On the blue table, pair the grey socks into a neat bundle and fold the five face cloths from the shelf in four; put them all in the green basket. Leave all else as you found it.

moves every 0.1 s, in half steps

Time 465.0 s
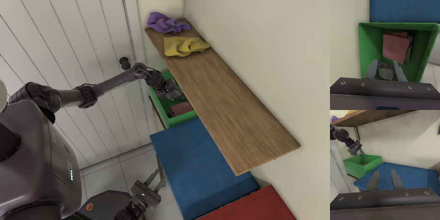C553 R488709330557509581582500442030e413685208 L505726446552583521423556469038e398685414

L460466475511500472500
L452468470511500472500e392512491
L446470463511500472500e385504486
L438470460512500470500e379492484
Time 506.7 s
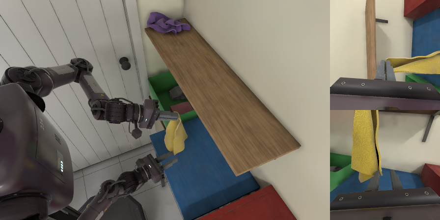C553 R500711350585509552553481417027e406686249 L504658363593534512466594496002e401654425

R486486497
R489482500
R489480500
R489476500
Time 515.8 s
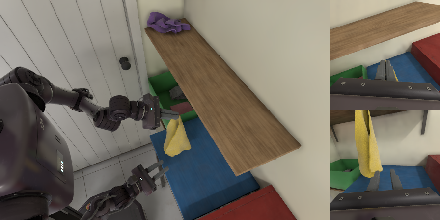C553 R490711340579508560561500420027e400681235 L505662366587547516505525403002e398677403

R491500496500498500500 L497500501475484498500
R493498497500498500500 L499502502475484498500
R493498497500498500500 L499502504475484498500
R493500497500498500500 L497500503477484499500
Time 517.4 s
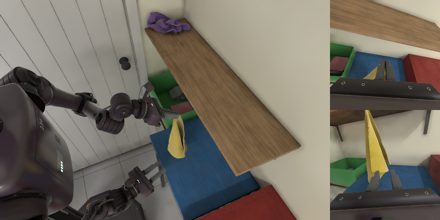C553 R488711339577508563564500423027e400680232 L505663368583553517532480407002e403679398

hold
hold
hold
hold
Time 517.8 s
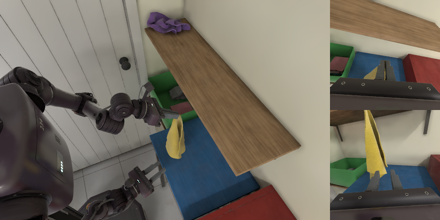C553 R488711339577508563564500423027e400680232 L505663368583553517532480407002e403679398

hold
hold
hold
hold
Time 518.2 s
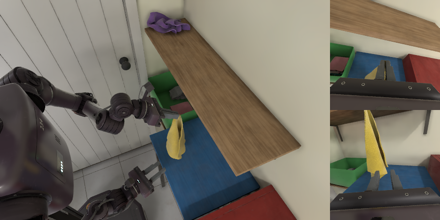C553 R488711339577508563564500423027e400680232 L505663368583553517532480407002e403679398

hold
hold
hold
hold
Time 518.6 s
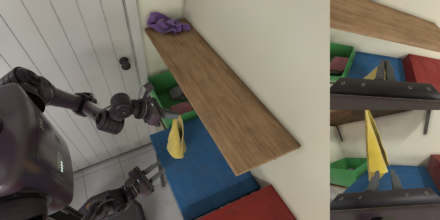C553 R488711339577508563564500423027e400680232 L505663368583553517532480407002e403679398

hold
hold
hold
hold
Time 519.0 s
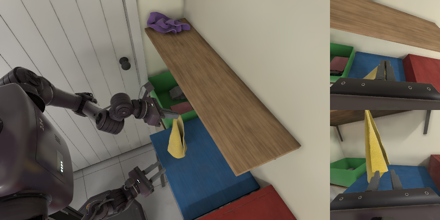C553 R488711339577508563564500423027e400680232 L505663368583553517532480407002e403679398

hold
hold
hold
hold
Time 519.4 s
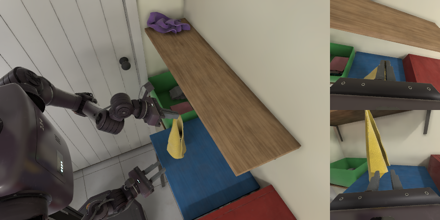C553 R488711339577508563564500423027e400680232 L505663368583553517532480407002e403679398

hold
hold
hold
hold
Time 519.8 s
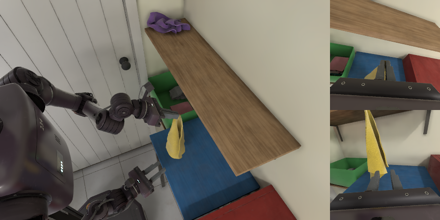C553 R488711339577508563564500423027e400680232 L505663368583553517532480407002e403679398

hold
hold
hold
hold
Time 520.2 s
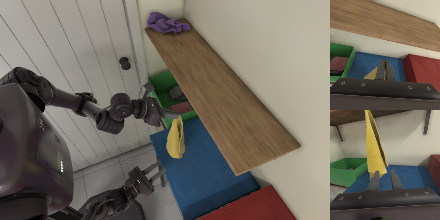C553 R488711339577508563564500423027e400680232 L505663368583553517532480407002e403679398

hold
hold
hold
hold
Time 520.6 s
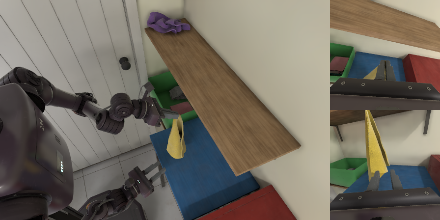C553 R488711339577508563564500423027e400680232 L505663368583553517532480407002e403679398

hold
hold
hold
hold
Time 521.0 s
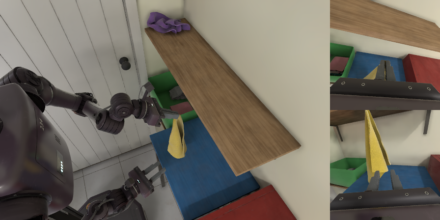C553 R488711339577508563564500423027e400680232 L505663368583553517532480407002e403679398

hold
hold
hold
hold
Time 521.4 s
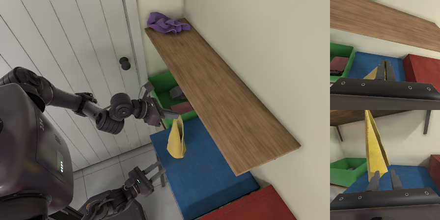C553 R488711339577508563564500423027e400680232 L505663368583553517532480407002e403679398

hold
hold
hold
hold
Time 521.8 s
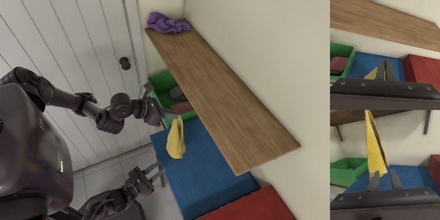C553 R488711339577508563564500423027e400680232 L505663368583553517532480407002e403679398

hold
hold
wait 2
R499500497500498500495
R507500492500494500500
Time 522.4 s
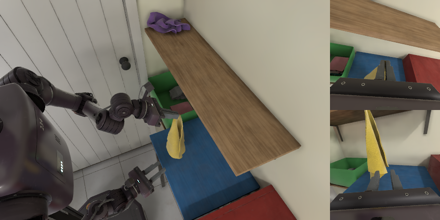C553 R488712339577508564564500423027e400680232 L505663368583553517532480407002e403679398

R518500488500486500500
R530502484500478500500
R537504483500472500500
R540506486500470500500
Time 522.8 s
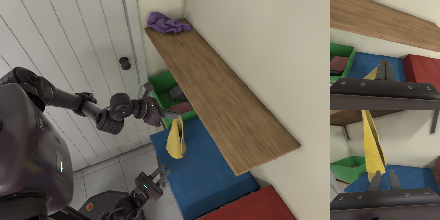C553 R494712336566508575575500434022e410679224 L505663368583553517532480407002e403679398

R537506493500468500500
R535504505500468500500
R532504513500470500500
R532504517500470500500
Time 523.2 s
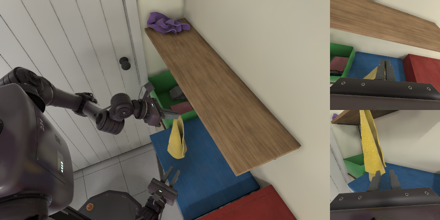C553 R502714337547508588588500453022e426678219 L505663368583553517532480407002e403679398

R531504519498468499500
R529502518498470499500
R527502517499476502500
R520502515499482502500
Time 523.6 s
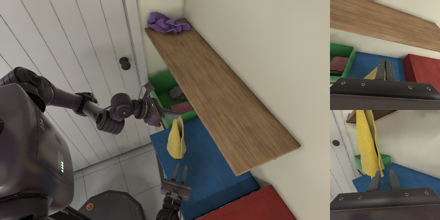C553 R509715341527509596596500473022e442678222 L505664368583553517532480407002e403678398

R512500509500486500500
R505498504
hold
hold
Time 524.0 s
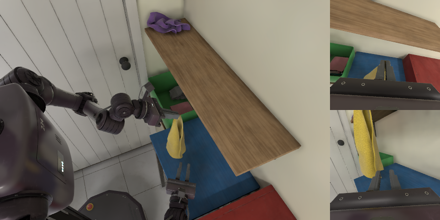C553 R511715342521508597598501479022e447677224 L505663368583553517532480407002e403678398

hold
hold
hold
R497498501
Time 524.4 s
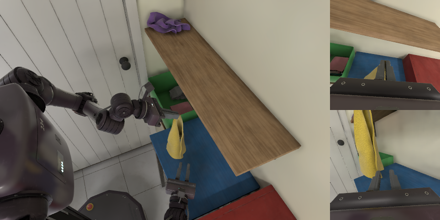C553 R511715342521509597598501478022e447677224 L505663368583553517532480407002e403678398

hold
hold
R497498501
hold
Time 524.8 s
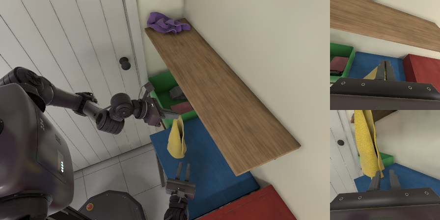C553 R511715342521509597598501478022e446677224 L505663368583553517532480407002e403678398

hold
hold
hold
hold
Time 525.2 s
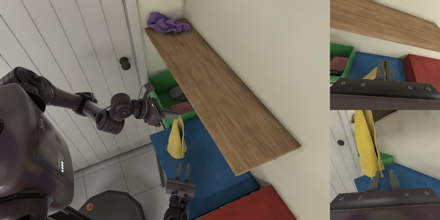C553 R511715342521509597598501478022e447677224 L505663368583553517532480407002e403678398

hold
hold
hold
hold
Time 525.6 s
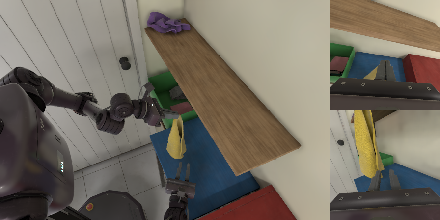C553 R511715342521509597598501478022e447677224 L505663368583553517532480407002e403678398

hold
hold
hold
hold
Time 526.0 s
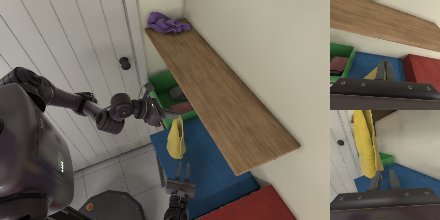C553 R511715342521509597598501478022e447677224 L505663368583553517532480407002e403678398

hold
hold
R497498503498496495500
R498498506498492488500
R501498509498490484500
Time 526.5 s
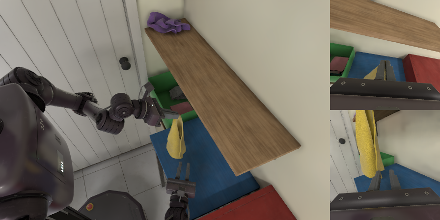C553 R511715343519508598598496481022e448677224 L505663368583553517532480407002e403678398

R499500513497486480500
R498500516496484477500
R497500518496486477500
R497498518498486478500
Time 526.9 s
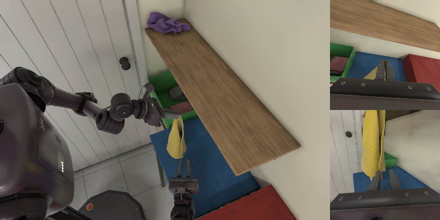C553 R511715346510508599598480492022e455675227 L505664368583553517532480407002e403678398

R497498518497486480500
R499498519498492488500
R498500521
R498500521
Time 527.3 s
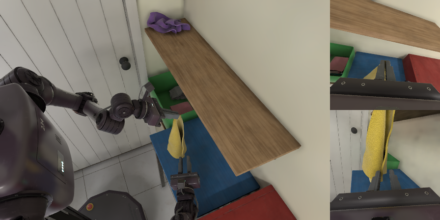C553 R512715350504509600596471498022e459675230 L505664368583553517532480407002e403678398

R499500519
R497500514
R496500509
hold
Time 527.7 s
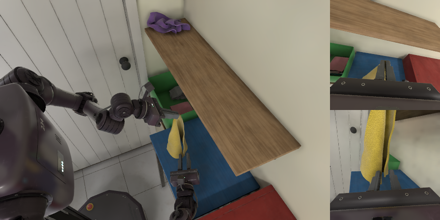C553 R511716353504509600596471498022e460676233 L505663368583553517532480407002e403678398

R499498502
hold
hold
hold
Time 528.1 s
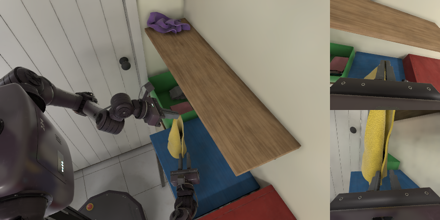C553 R512716354504509600596471498022e460676233 L505664368583553517532480407002e403678398

hold
hold
hold
hold
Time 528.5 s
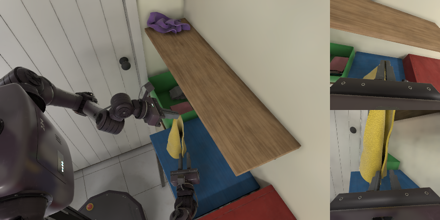C553 R512716354504509600596471498022e460676233 L505664368583553517532480407002e403678398

hold
hold
hold
hold
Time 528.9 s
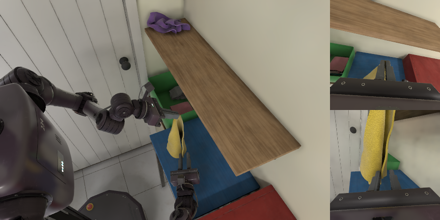C553 R512716354504509600596471498022e460676233 L505664368583553517532480407002e403678398

hold
hold
hold
hold
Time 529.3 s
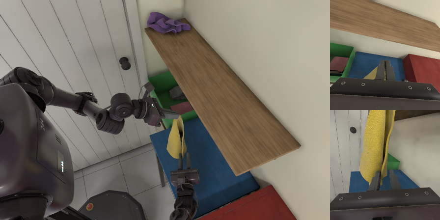C553 R512716354504509600596471498022e460676233 L505664368583553517532480407002e403678398

hold
hold
hold
hold
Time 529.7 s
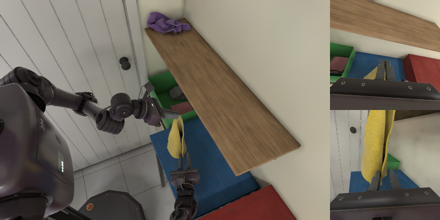C553 R512716354504509600596471498022e460676233 L505664368583553517532480407002e403678398

hold
hold
hold
hold
R498498499500498500478
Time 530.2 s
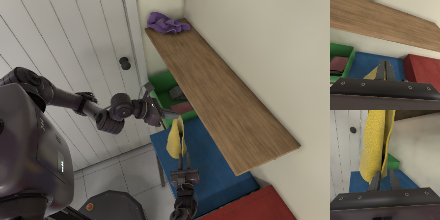C553 R512716354504509600596471498022e460676233 L505664368583553517532480407002e403678398

hold
hold
hold
hold
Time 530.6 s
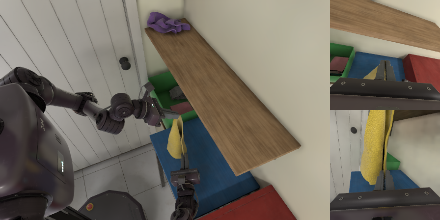C553 R512715354504509600596471499003e461675233 L505664368583553517532480407002e403678398

hold
hold
hold
hold
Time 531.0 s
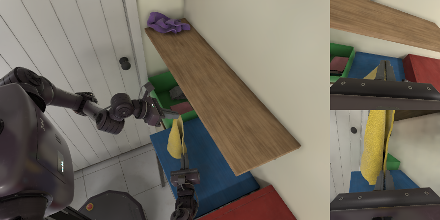C553 R512715354504509600596471499003e461675233 L505663368583553517532480407002e403678398

hold
hold
hold
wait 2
R495496496495502496500 L494498500504504500500
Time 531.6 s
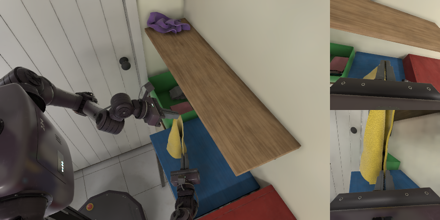C553 R512715354504509600596471499003e461675233 L505664368583553517532480407002e403678398

R496494490491504494500 L492498499511508500500
R497490481488504491500 L488498497517512500500
R496486477486504488500 L486498497521516502500
R496486477484506487500 L486500497523518503500
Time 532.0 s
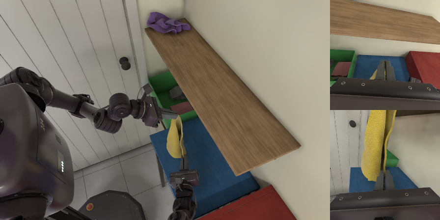C553 R511714350507517598594465499003e459673227 L503664368584552516523492403002e398681396

R496486479483506489500 L486502499523518501500
R494486478483506489500 L486504499525518502500
R494484478484506487500 L486504499525518502500
R494484478484506487500 L485506500525518502500
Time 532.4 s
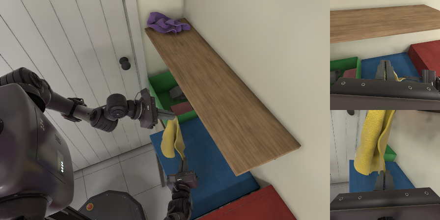C553 R511711345514529595590457500003e458670220 L501665368585551514510511401002e390683393

R494484478482506486500 L485506500523518501500
R494484478482506486500 L484506502525518503500
R493484480483506489500 L482506501525520503500
R492482482483506489500 L482508501525520502500
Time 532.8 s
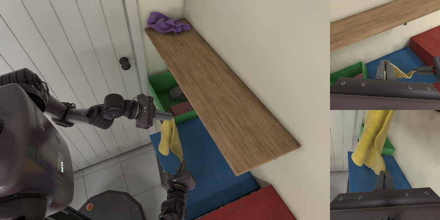C553 R510708340522540589586449502003e457665214 L498666368586550511495529404002e380686387

R490480481484506487500 L483510500523518501500
R490482481484506487500 L483508500523518501500
R490482483483506489500 L483508500521520502500e461512424
R490482483483504489500e508480486 L482508501519524501500e463514384
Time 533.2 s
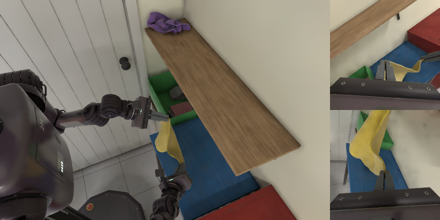C553 R508704336530548582581442505003e457661210 L495669369587550507481545413002e370687377

R490480481486504488500e508480486 L482510501519524501500e476506376
R490478481486506488500 L480514501521524502500e496498382
R488480482483506489500 L480516501519524501500e514494396
R487480484483504489500 L480518503519526501500e529494423
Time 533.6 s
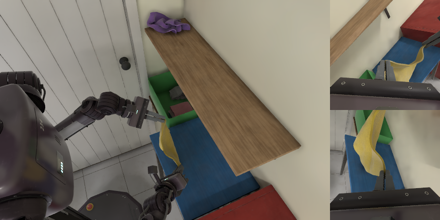C553 R506699332537555575576436510003e458657206 L491671369587550499467557425002e368687353

R489478485483504489500 L478520502519526501500e530500473
R489478485485506490500 L478520502518526503500e521508523
R486476486486506488500 L477522504518526503500e513510544
R484476485484506487500 L477522504518526503500e507508546
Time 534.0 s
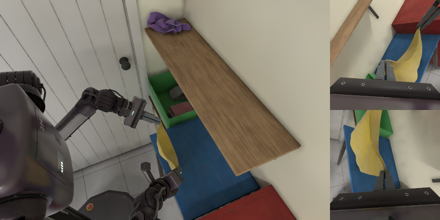C553 R504695328545560566571431515003e458654205 L487676370585552490453566441002e371688353

R485476483483506489500 L475522503518526503500e500508549
R485476483485506490500 L474522505519524501500e484502562
R484476485485504490500 L474524505519524501500e470496574
R484478487485504490500 L476522506517522500500e468490575
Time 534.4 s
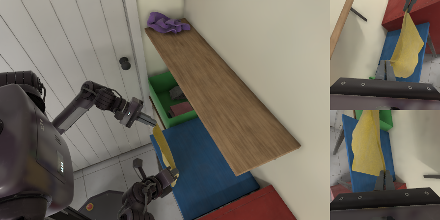C553 R501690324552564557566428520003e460654205 L482681371582555482443572461002e367688365

R487478490487504490500 L478520506514520501500e471486568
R488484491490504492500 L483516506511516500500e480488544
R492490493493502495500 L488510504508510501500e492494520
R495494496 Le499498508
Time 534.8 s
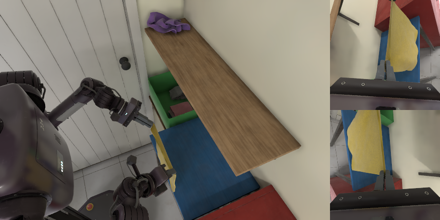C553 R499686323557565551562426525003e460655206 L478685372579557477438574474002e362686375

hold
hold
hold
hold
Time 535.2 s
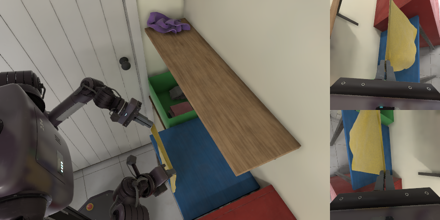C553 R499686322557565550562426525003e461655207 L478685372578558477438574474002e362686375

hold
L497498501
L497500503
hold
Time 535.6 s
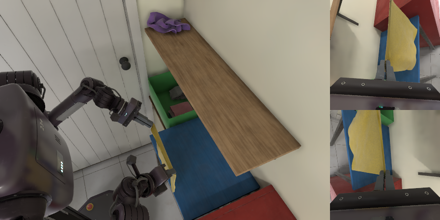C553 R499686322557565550562426525003e461655207 L478685372579558477438574474002e362686375

hold
hold
hold
hold
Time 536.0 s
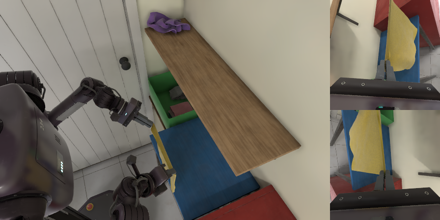C553 R499686322557565550562426525003e461655207 L478685372578558477438574474002e362686375

hold
hold
hold
hold
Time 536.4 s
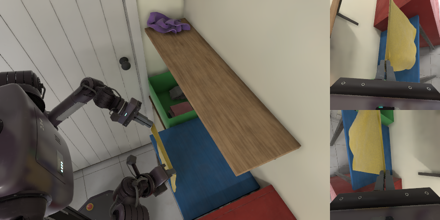C553 R499686322557565550562426525003e461655207 L478685372578558477438574474002e362686375

hold
hold
hold
hold
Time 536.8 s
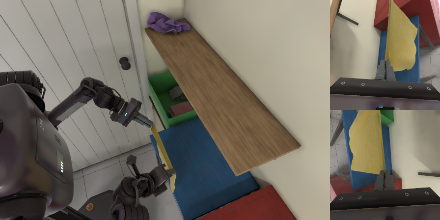C553 R499686322557565550562426525003e461655207 L478685372578558477438574474002e362686375

hold
hold
hold
R484504491497502501500 L483502495501502503500e485492520
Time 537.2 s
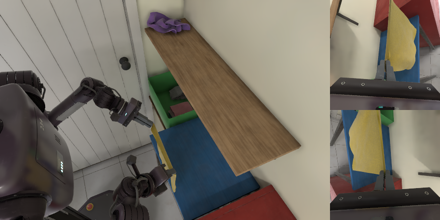C553 R499686322557565550562426525003e461655207 L478685372578558477438574474002e362686375

R469508485495502507500 L470506490499502508500e469486539
R465510484496500509500 L463510490496500509500e474484528
R469514485496500509500 L467512491496500509500e477488519
R470514490496500509500e481526510 L470512490499500508500e478484523
